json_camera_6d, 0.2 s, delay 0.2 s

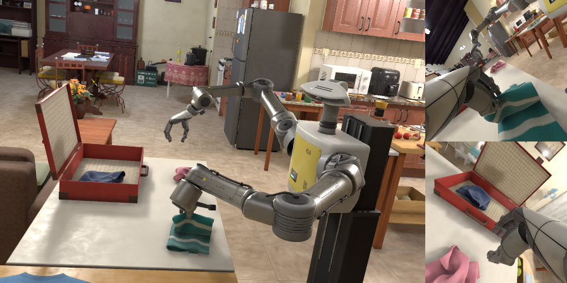R -174 -11 1950, -11 95 29, -99 -7 -13, 44, tips 14 21 134, 25 81 135, 7 81 135, -11 81 131. L -83 255 1421, -11 77 63, -4 63 -78, 4, tips 17 -43 133, 25 -63 135, 6 -63 135, -11 -60 132. Base. Camera 762, 11 -95 -29
{"right": {"position": [-0.174, -0.011, 1.950], "rotation": [0.106, 0.301, -0.948, -0.988, -0.075, -0.134], "gripper": 0.044, "thumb": [0.014, 0.021, 0.134], "index": [0.025, 0.081, 0.135], "middle": [0.007, 0.081, 0.135], "ring": [-0.011, 0.081, 0.131]}, "left": {"position": [-0.083, 0.255, 1.421], "rotation": [0.994, 0.105, 0.040, -0.035, 0.627, -0.779], "gripper": 0.004, "thumb": [0.017, -0.043, 0.133], "index": [0.025, -0.063, 0.135], "middle": [0.006, -0.063, 0.135], "ring": [-0.011, -0.060, 0.132]}, "base": [0.000, 0.000, 0.000]}

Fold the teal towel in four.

{"right": {"position": [-0.174, -0.011, 1.950], "rotation": [0.106, 0.301, -0.948, -0.988, -0.075, -0.134], "gripper": 0.043, "thumb": [0.014, 0.021, 0.134], "index": [0.025, 0.081, 0.135], "middle": [0.007, 0.080, 0.135], "ring": [-0.011, 0.082, 0.131]}, "left": {"position": [-0.074, 0.195, 1.431], "rotation": [0.994, 0.112, 0.017, -0.047, 0.544, -0.838], "gripper": 0.000, "thumb": [0.018, -0.055, 0.129], "index": [0.023, -0.055, 0.132], "middle": [0.006, -0.059, 0.133], "ring": [-0.011, -0.059, 0.132]}, "base": [0.000, 0.000, 0.000]}
